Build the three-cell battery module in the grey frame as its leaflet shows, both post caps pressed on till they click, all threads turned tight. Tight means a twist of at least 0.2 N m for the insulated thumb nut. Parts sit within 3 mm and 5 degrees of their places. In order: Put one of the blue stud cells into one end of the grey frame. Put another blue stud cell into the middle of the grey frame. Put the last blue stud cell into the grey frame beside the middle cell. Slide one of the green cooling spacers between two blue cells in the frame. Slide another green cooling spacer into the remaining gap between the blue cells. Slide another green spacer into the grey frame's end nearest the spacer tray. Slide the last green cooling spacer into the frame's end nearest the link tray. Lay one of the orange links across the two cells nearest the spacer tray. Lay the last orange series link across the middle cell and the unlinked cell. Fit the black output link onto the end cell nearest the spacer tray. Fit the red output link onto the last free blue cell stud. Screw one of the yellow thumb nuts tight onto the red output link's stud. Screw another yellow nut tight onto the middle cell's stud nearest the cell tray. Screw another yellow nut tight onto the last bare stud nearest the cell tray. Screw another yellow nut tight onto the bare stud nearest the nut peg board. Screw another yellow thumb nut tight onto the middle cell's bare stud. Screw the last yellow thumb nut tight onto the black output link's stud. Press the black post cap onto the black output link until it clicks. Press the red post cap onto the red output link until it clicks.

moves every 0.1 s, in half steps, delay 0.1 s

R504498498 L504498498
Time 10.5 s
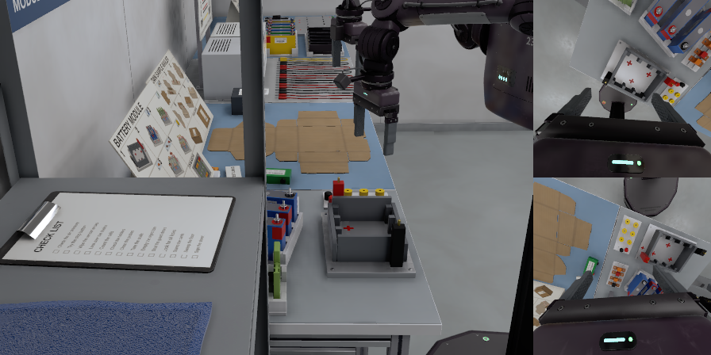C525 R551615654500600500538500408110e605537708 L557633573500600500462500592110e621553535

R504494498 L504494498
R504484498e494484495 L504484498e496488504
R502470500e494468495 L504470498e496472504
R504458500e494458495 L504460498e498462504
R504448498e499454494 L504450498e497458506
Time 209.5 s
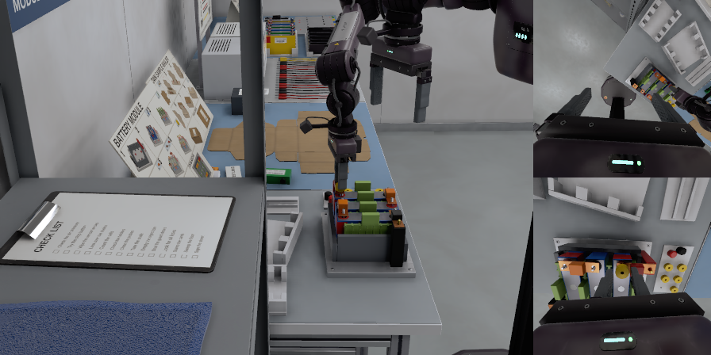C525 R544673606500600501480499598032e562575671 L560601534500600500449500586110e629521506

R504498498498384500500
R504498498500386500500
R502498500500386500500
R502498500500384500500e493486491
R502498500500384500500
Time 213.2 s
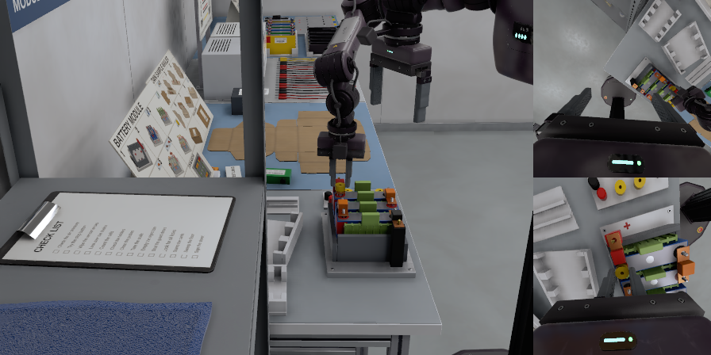C525 R543673606500600500595500469024e564580673 L560601534500600500449500586110e629521506

R504498498500606500500
R506500501500608498500e500506496
R506500501500604498510
R506500499500584500508
R506500499500560500500
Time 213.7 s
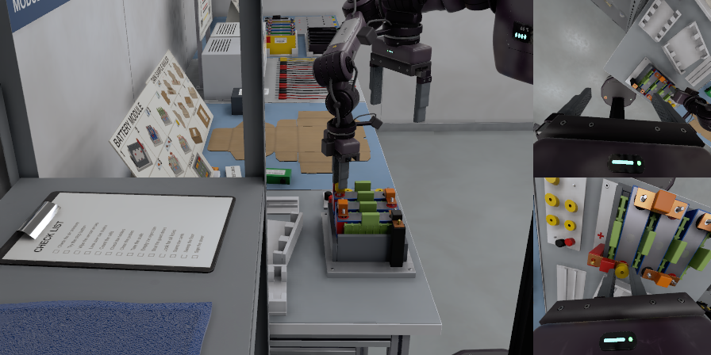C525 R543673606500600500515500401024e565582673 L560601534500600500449500586110e629521506

R506500499500532498500
R506500501500510498500
hold
hold
hold
hold
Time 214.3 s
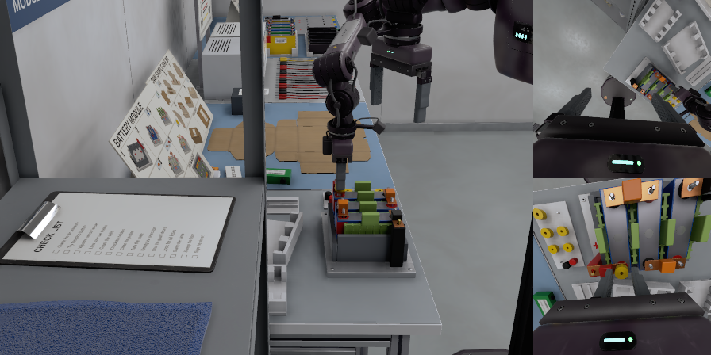C525 R543673606500600500494500400032e565583673 L560601534500600500449500586110e629521506

R504498500500452500500
R504496500500404500500
R502496498498390500500
R502498498500390500500e491486493
R500498498500390502500
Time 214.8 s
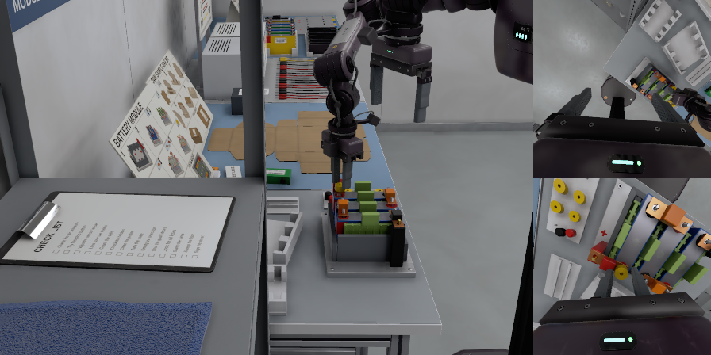C525 R544673606501600500567499425032e564581673 L560601534500600500449500586110e629521506

R502496500500388500500
R504496500500390500500
R504498500500394500500
R504498500500412500500
R502500498500438502500
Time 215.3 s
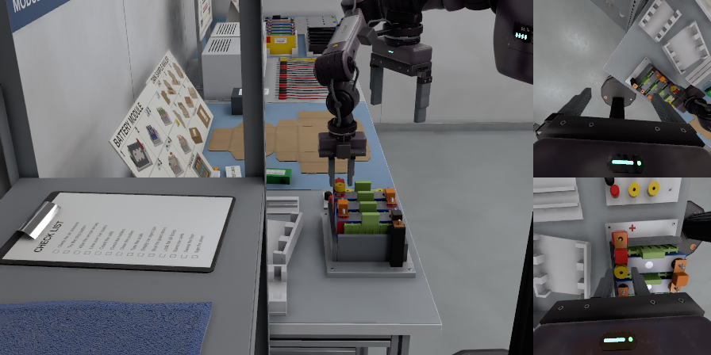C525 R544673606501600500600499508032e563579672 L560601534500600500449500586110e629521506

R502504498500468502500
R502508500500490500500
R504510500
R504508500500500500483
hold
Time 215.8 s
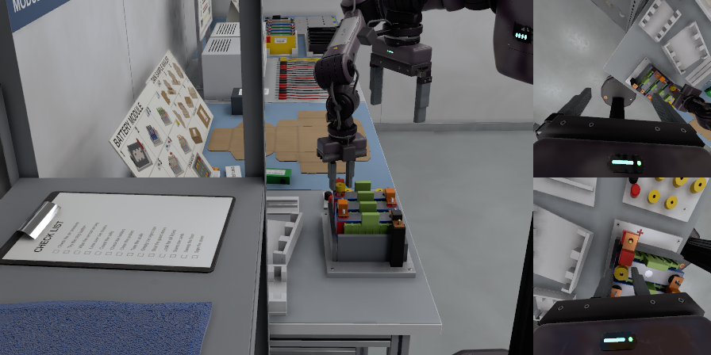C525 R544675606501600500596499530032e563579672 L560601534500600500449500586110e629521506

hold
hold
R504498498500504500500
R504498498500524500500
R504498498500542500500
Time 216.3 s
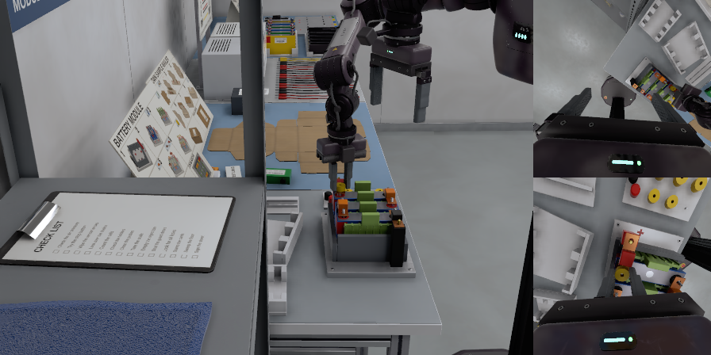C525 R543676606500600500597500526025e563579672 L560601534500600500449500586110e629521506

R504498498500544500500
R504498498500540500500
R504498498500528500500e496498496
R504498500500518500500
R504498500500510500500
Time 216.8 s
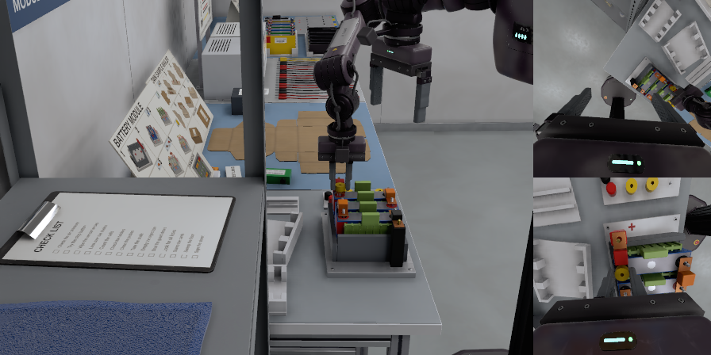C525 R543676606500600500600500491025e563580672 L560601534500600500449500586110e629521506

hold
hold
R506498501500520500500
R506498501500538500500
R506498501500536500500
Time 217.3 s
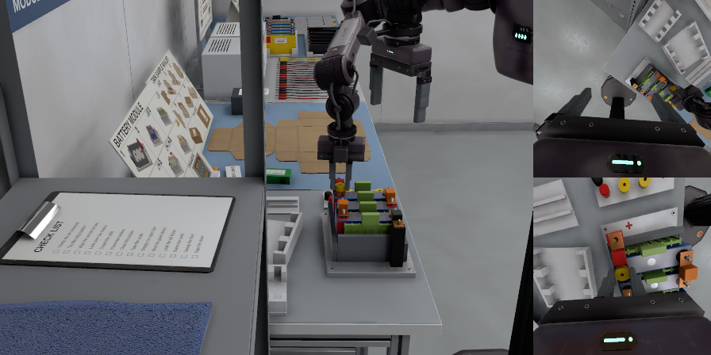C525 R543676606500600500598500480025e564580672 L560601534500600500449500586110e629521506

R506498501500526498500
R506498501500516498500
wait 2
R506498501500502500510
R506498501500502500508
hold
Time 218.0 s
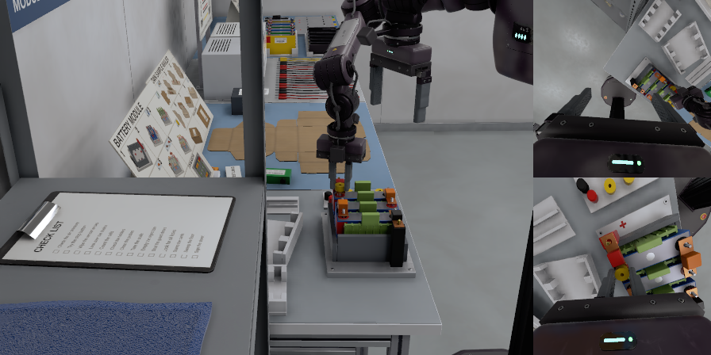C525 R543676606500600499594500465024e564581673 L560601534500600500449500586110e629521506

hold
hold
hold
R500496500
R502488500
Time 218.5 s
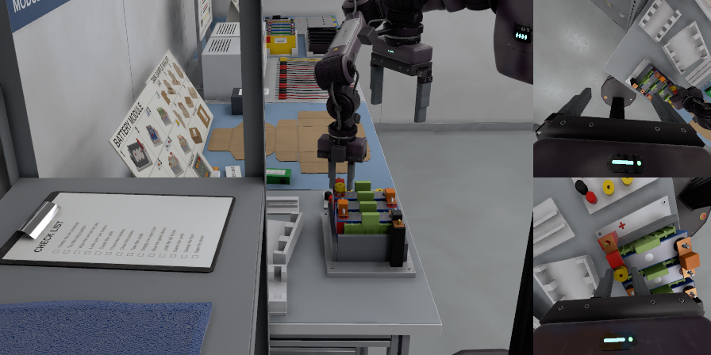C525 R544676606500600499593500464032e564581673 L560601534500600500449500586110e629521506

R502478500502498500500
R505472507502490500500
R507474513500478500500
R511484531500454500500
R513494548500428500500
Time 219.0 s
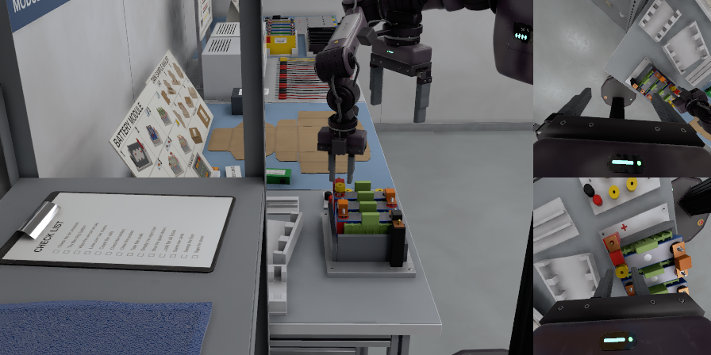C525 R544670609500600500597500477032e565577676 L560601534500600500449500586110e629521506

R516500560500410500500
R518500566500400500500
R519498568500394500500
R520498566500394500500
R520498566500394500500
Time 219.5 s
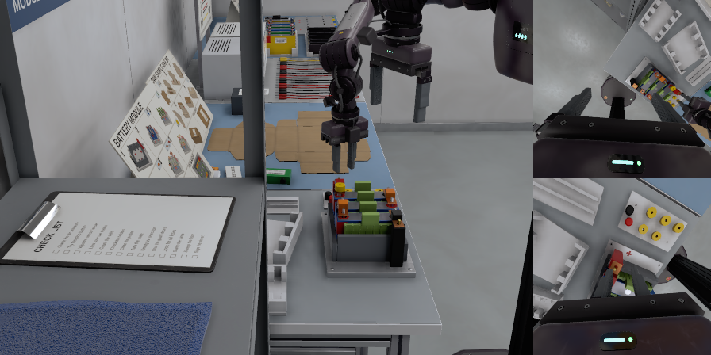C525 R548670625500600500583500555032e572572687 L560601534500600500449500586110e629521506

R517500568500394500500
R517508568500394500500
R519522568500394500500
R520548566500396500500
R516568562498402500500
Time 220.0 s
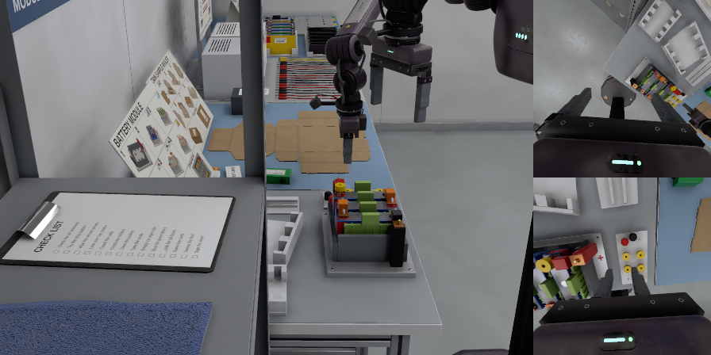C525 R553674645500600501487499599032e584563699 L560601534500600500449500586110e629521506

R513568550498420500500
R511556535500444502500
R508534519500468502500
R506512505500488500500
R504500500
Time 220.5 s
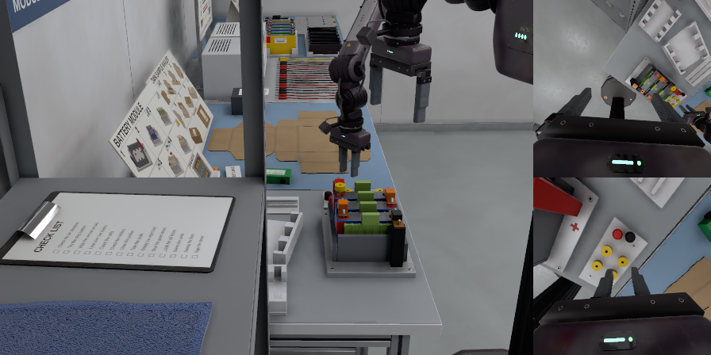C525 R555689656500600500437500578032e584565699 L560601534500600500449500586110e629521506

hold
R502498500
hold
hold
R502502500
R502510500
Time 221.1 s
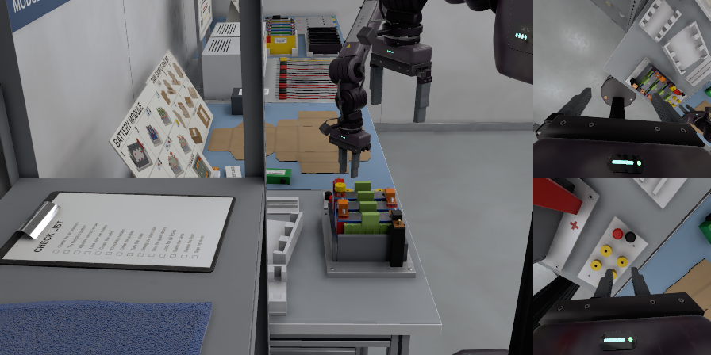C525 R555689656500600500436500577032e584565699 L560601534500600500449500586110e629521506

R502526500
R502540500
R502546498e478524480
R502544498
R500528498
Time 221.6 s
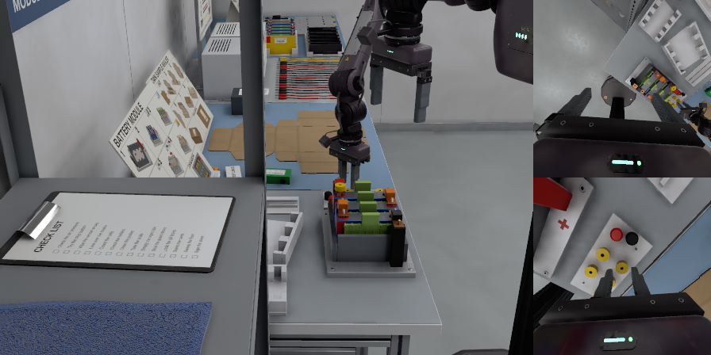C525 R554700656500600500436500577032e579571694 L560601534500600500449500586110e629521506

R506514501
R504504500
hold
hold
R502498498500500502483
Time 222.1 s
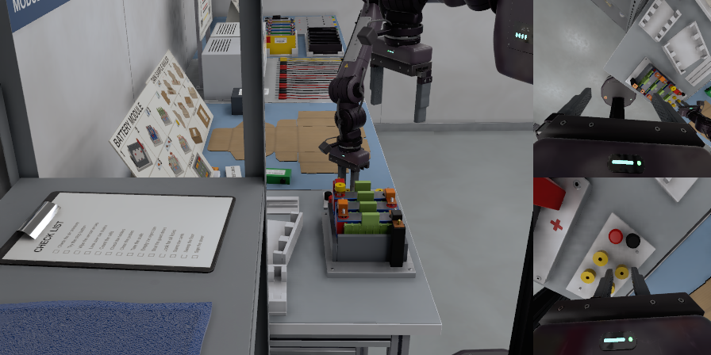C525 R555702656500600500436500577032e579572694 L560601534500600500449500586110e629521506

hold
hold
R502498500
hold
hold
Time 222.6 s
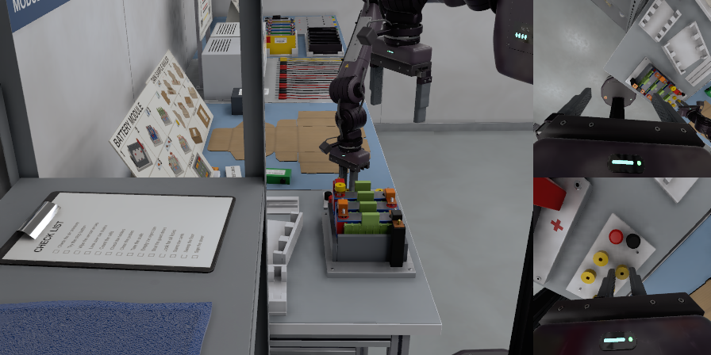C525 R555702656500600500436500577024e579572694 L560601534500600500449500586110e629521506

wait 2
R502494500
R502484498
R502464496500496500500
R501442490500490500500
R497420468500476500500
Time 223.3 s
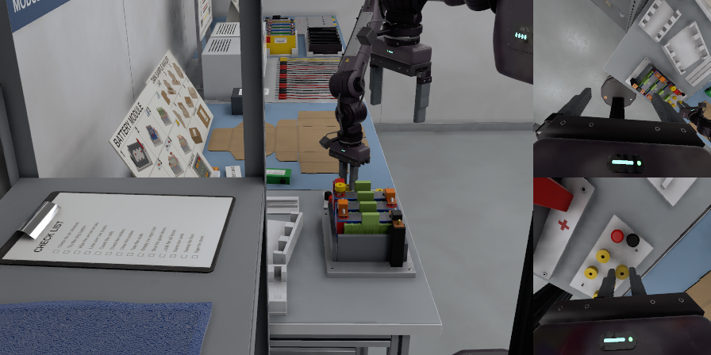C525 R554695655499600500434500575024e581568697 L560601534500600500449500586110e629521506

R492404443500458500500
R486398412502436500500
R482404392502418498500
R480422379502408498500
R478444373500404498500
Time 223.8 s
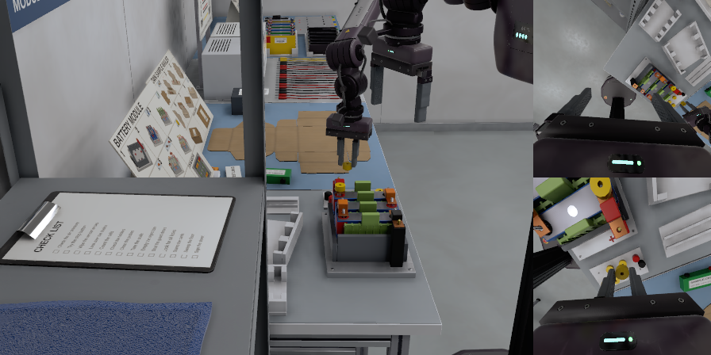C525 R551672634499600500404499529024e579566695 L560601534500600500449500586110e629521506

R478468373500402500500e426528410
R480486377500406500500e430522399
R483494386500412500500
R488498398500424502500e453506407
R491508427500444502500e467498426
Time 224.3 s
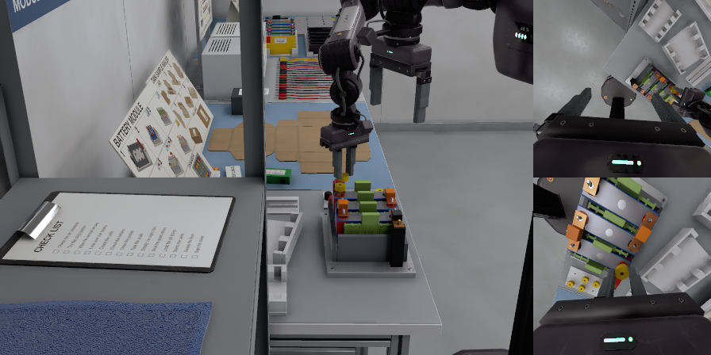C525 R545666601500600500417500444024e561573671 L560601534500600500449500586110e629521506

R492514455500466500500e481500450
R498514480498484500500
R503508494
hold
R504500500500500500500
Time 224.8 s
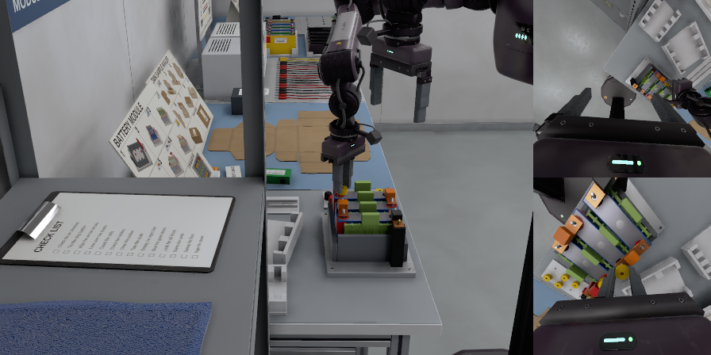C525 R543669592500600500432500426024e557573660 L560601534500600500449500586110e629521506

hold
hold
R504500498
R504504500
R504508500
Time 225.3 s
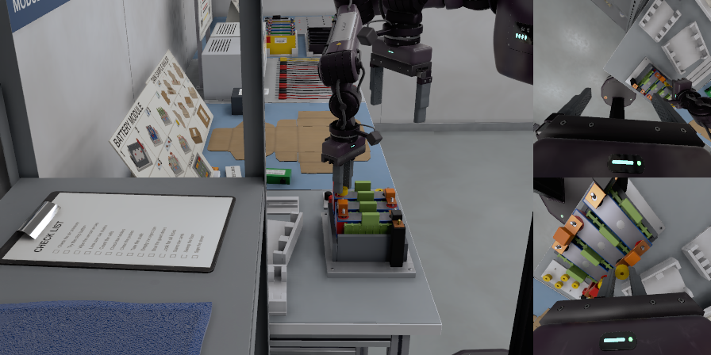C525 R543670592500600500432500426024e557574660 L560601534500600500449500586110e629521506

R504508500
R504508500
R502506498
R502506498
R504506500
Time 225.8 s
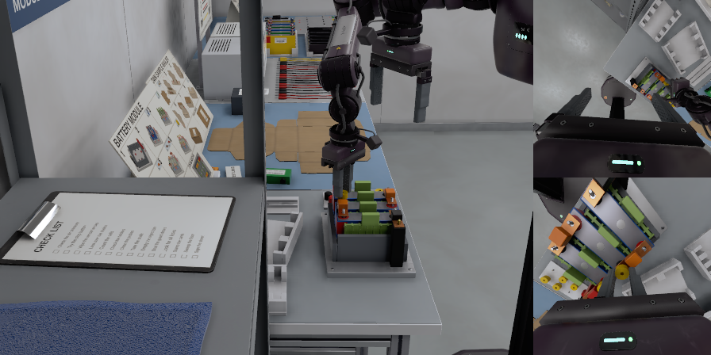C525 R543673592500600500432500426024e557575659 L560601534500600500449500586110e629521506

hold
hold
hold
R502500498500548500500
R504500500500598500500
R504500500500614500500
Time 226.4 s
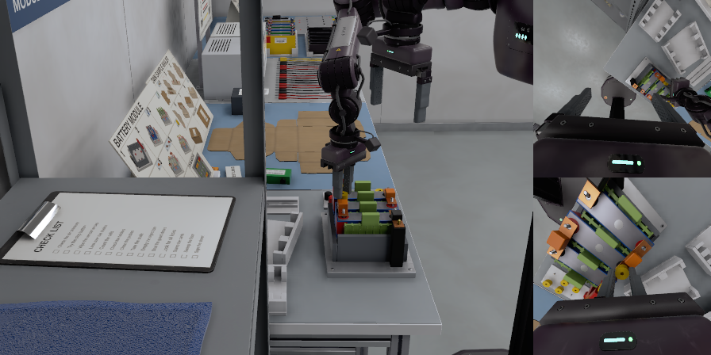C525 R543673592500600500416500446024e557577660 L560601534500600500449500586110e629521506

R504500500500616500500
R504500498502616500500
R504500498500616500500
R504500498500614500500
R504500498500614500500e497498492
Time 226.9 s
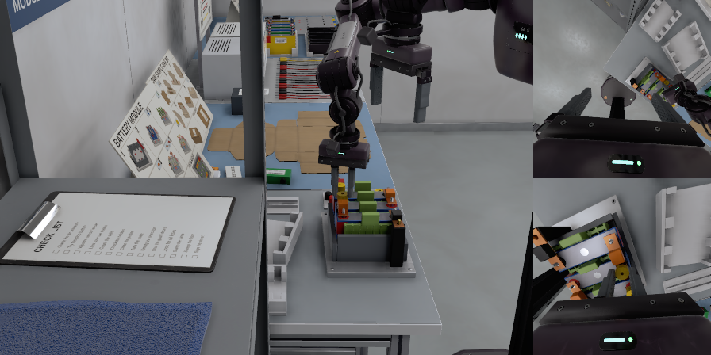C525 R543673592500600500414500552024e559581660 L560601534500600500449500586110e629521506

R504500498500616500500
R504500498500616500500
R504500498500614500500e497498494
R504500498500614500500
R504500498500616500500e501506494
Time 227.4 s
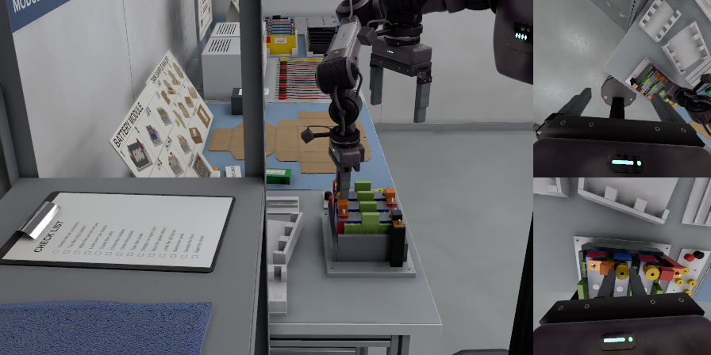C525 R543673592500600500497500600024e558581660 L560601534500600500449500586110e629521506

R504500498500616500500e499500494
R504500498500614500500
R504500498500616500500e499504494
R504500498500616500500e497496494
R504500498500614500500
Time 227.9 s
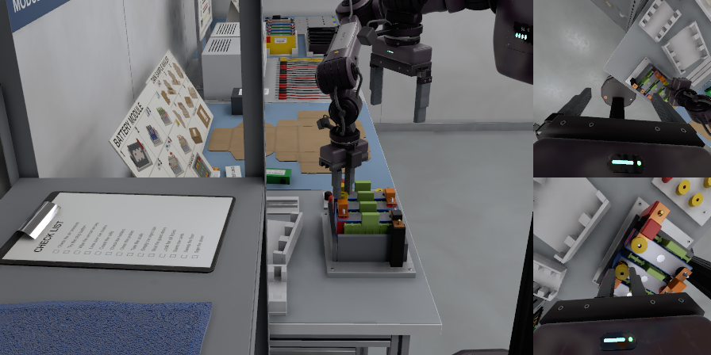C525 R543673592500600500593500537024e558581660 L560601534500600500449500586110e629521506

R504500498500614500500e499504492
R502500498500616500500e497496494
R502500498500616500500
R502500498500612500510
R502500498500590500508e496496496
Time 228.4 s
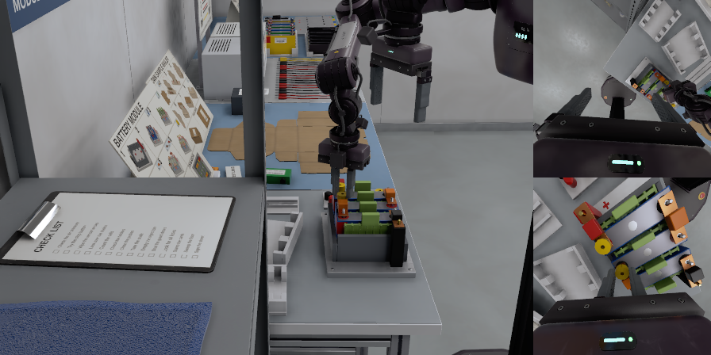C525 R543673592500600500575500434024e559582660 L560601534500600500449500586110e629521506

R502500498500556500500
R502498498500486500500
R504496500500418500500
R504496500500390500500e493482493
R504496500500386500500
